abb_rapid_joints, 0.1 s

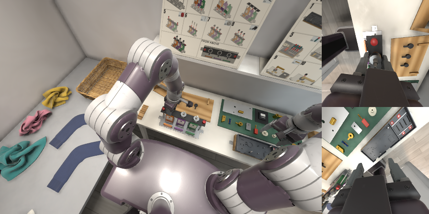R joints 33 26 8 110 1 36 -2, 376 -394 215, 0 1 -100, -53 -85 -1, 74. L joints -16 10 43 101 -2 25 93, 374 101 149, 0 1 -100, 97 -25 0, 40. Torso joints 759. Base. Camera 5 23 818, 47 19 -86, 36 -93 0
T_ROB_R: MoveAbsJ [33.3,25.7,8.3,109.6,0.7,36.4,-1.6], vmax, fine, tool0;
T_ROB_R: g_MoveTo 73.7;
T_ROB_L: MoveAbsJ [-16.0,10.5,43.4,100.9,-1.8,25.2,93.3], vmax, fine, tool0;
T_ROB_L: g_MoveTo 39.6;
Set_torso [758.6];
Set_base [0.0,0.0,0.0];

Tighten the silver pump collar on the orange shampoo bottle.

T_ROB_L: MoveAbsJ [-15.8,10.5,43.4,100.8,-1.3,25.4,109.0], vmax, fine, tool0;
T_ROB_L: g_MoveTo 0.0;
Set_base [0.1,0.2,0.0];
